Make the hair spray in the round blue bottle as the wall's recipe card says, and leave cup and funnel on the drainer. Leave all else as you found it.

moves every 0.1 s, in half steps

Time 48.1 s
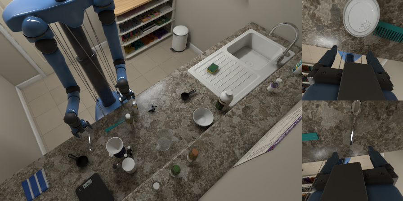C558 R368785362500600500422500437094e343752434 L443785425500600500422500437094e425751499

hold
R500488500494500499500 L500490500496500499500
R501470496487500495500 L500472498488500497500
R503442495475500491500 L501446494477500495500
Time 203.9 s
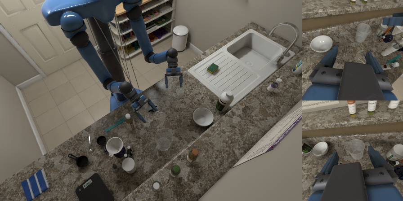C558 R489728362563551442432500426094e412748443 L528733418504550414400500496088e488754517

B500435499
B500435500
B500436500
B500438500
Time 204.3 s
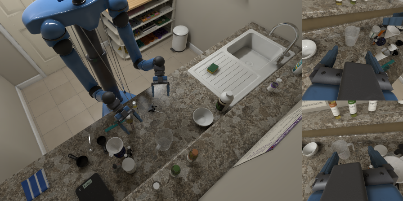C558 R466728344563551442432500426094e389748426 L505733400504550414400500496088e465754499

B500440500
B500441500
B500443500
B500445500
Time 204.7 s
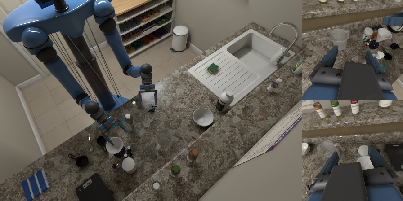C558 R446728328563551442432500426094e368748410 L485733384504550414400500496088e445754483

B500447500
B500450500
B500452500
B500455500
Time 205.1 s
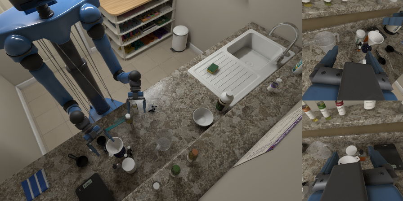C558 R428728315563551442432500426094e350748396 L467733371504550414400500496088e427754469

B500458500
B500461500
B500464500
B500467500
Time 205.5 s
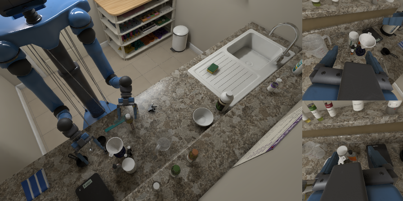C558 R415728304563551442432500426094e336748385 L454733361504550414400500496088e413754459

B500470500
B500474500
B500477499
B500481499
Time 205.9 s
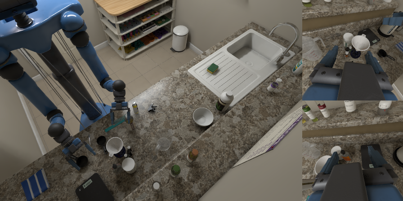C558 R405728298563551442432500426094e327748378 L444733354503550414400500496088e403754451

B500484500
B500488500
B500492500
B500496500
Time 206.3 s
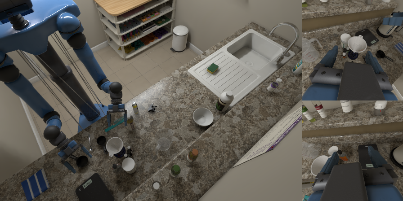C558 R402728295563551442432500426094e322748375 L441733351503550414400500496088e399754448

hold
hold
hold
hold
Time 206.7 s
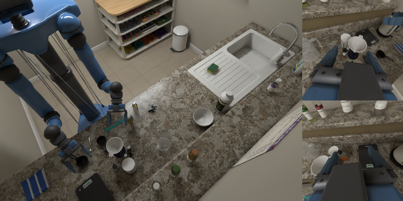C558 R402728295563551442432500426094e322748375 L441733351503550414400500496088e399754448

hold
R499506519500496500472
R501514543500492500500
R502522571500488497500
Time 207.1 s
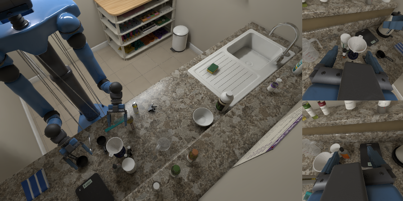C558 R402730301566551444435500424082e321750377 L441733351503550414400500496088e399754448

R503530597500482497500
R502534608500480497500
R502534608500480497500
R502536608500480497500
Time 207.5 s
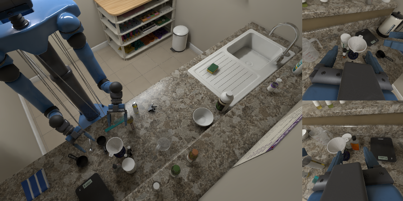C558 R403738325574549454447501415066e312757390 L441733351503550414400500496088e399754448

R502536608500480497500
R502536608500480497500
R502536608501480498500
R502536608500478500500
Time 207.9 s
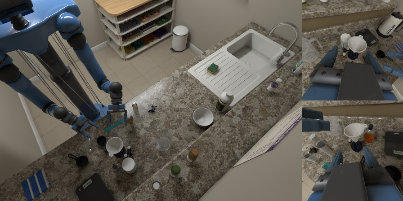C558 R403746349581548466460502408066e300762403 L441733351503550414400500496088e399754448

R503536607500478497500
R508536603500478497500
R516538599500478497500
R527540592500478497500
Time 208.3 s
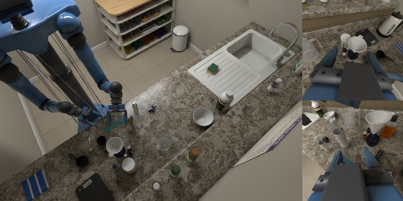C558 R406754371586546479476501403066e290763410 L441732351503550414400500496088e399754448

R537544584500476497500
R551546575500474497500
R562548568500472497500
R573550559501470496500
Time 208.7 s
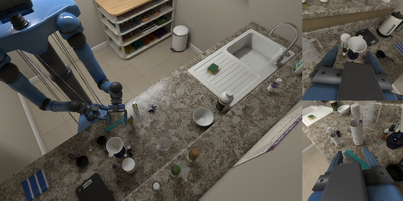C558 R417765387590544496495501400066e290763410 L441733351503550414400500496088e399754448

R582550553501470496500
R585552550500470497500
R586552548500470497500
R587550547500470497500
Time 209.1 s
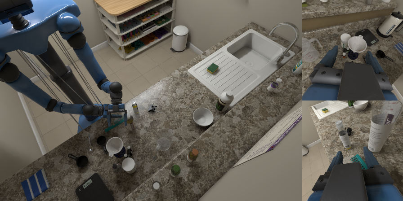C558 R436776399589542517518501402066e304761407 L441733351503550414400500496088e399754448

R583548546500470497500
R564538535500478497500
R542524521500486497500
R520510510500492500500
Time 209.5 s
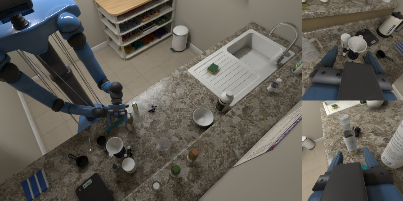C558 R448784406587540530532500405066e318757405 L441733351503550414400500496088e399754448

hold
hold
hold
R512500504
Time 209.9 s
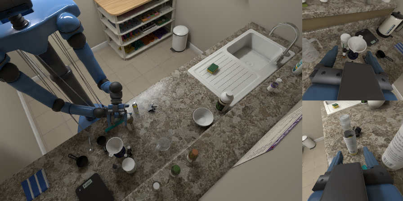C558 R449784406586541530533500406066e320757404 L441733351503550414400500496088e399754448

R527502510
R543504516
R550506520
R549506518
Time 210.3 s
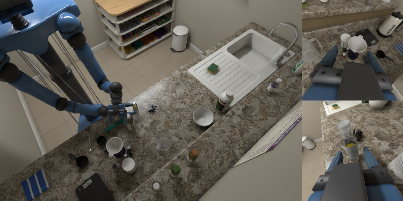C558 R458785410586541530533500406066e328753404 L441733351503550414400500496088e399754448

R541506515
R526502509
R514500505
R506500502
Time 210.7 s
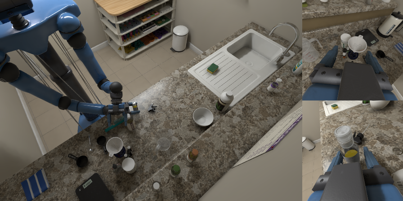C558 R464786411586541530533500406066e334750404 L441733351503550414400500496088e399754448

hold
hold
hold
R500500500500500500494
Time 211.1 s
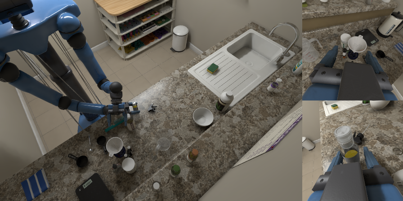C558 R464786411586541530533500406066e335749404 L441733351503550414400500496088e399754448

hold
hold
hold
hold
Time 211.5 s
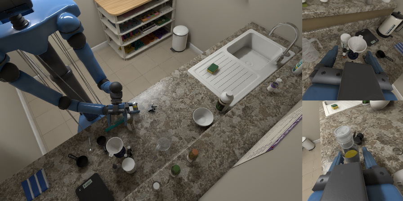C558 R464786411586541530533500406060e335749404 L441733351503550414400500496088e399754448

R499500502500500500494
hold
R500500500500500500494
R500498500
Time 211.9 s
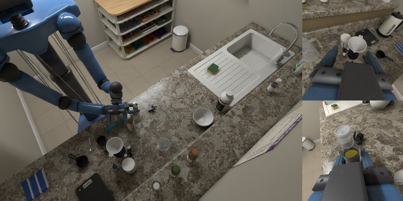C558 R464786411586541530533500406048e335749404 L441733351503550414400500496088e399754448

R500498500500500500494
hold
R500500500500500500494
hold
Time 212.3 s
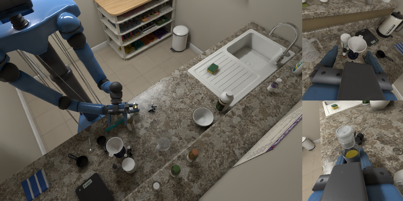C558 R464786412586541530533500406041e335749404 L441733351503550414400500496088e399754448

hold
hold
R500500500500500500494
hold
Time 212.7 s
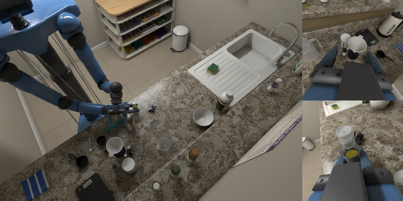C558 R464786411586541530533500406041e335749404 L441733351503550414400500496088e399754448

hold
R498490499 L482502494503500500460
R498476499 L461504486507502500460
R500456500 L432506475513504499460
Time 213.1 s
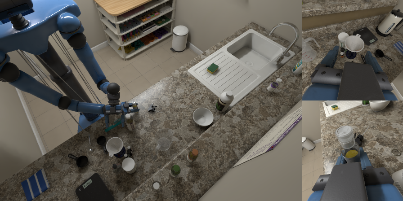C558 R464782411586541530533500406041e334750404 L435733349502554416400500497078e397754447

R494444498498500499500 L409508468517504500460
R476450485495504496500 L397510464518504499460
R455464467491510496500 L396510463518504499460
R432476447486514495500 L395510464520506500460
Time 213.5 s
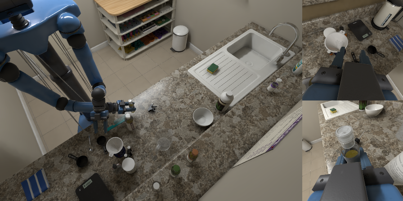C558 R457773406588541523528494404041e328753405 L413736341500565424400501500048e391753440

R417486434483518493500 L396510466519506501460
R412490430482520491500 L399510465519504501460
R412490430480520493500 L403508466517504500460
R413490429482520494500 L425506474513504499500
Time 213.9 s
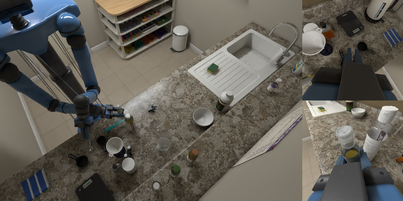C558 R437771391592538505513480403041e309760406 L391738333498574433400500503006e383750430

R413490426482520494500 L452504484510504500500
R420490423480520493500 L478502493
R426492418480520493500
R434492411482518494500
